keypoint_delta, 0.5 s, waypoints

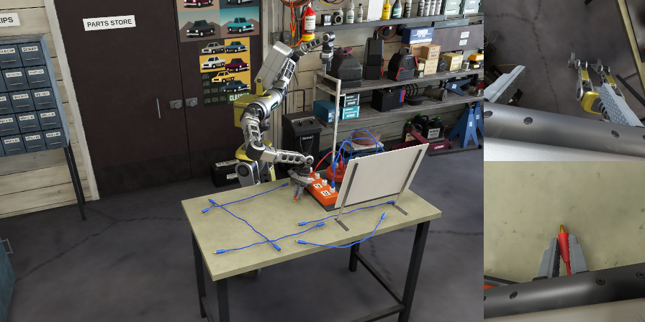R 256 1124 1783, -23 95 -22, -68 0 73, 15. L 512 631 2464, 0 100 0, -42 0 -91, 110. Base. Camera 1151, -2 45 89, 100 4 0

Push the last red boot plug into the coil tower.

R524332468563509541585513520 L500500500
